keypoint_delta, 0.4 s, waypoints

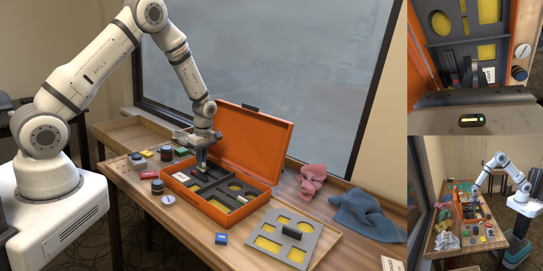R 17 529 973, 0 100 0, -75 0 -66, 11. Camera 645, 2 39 92, 100 -5 0

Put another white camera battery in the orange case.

R572508441493501494510501507
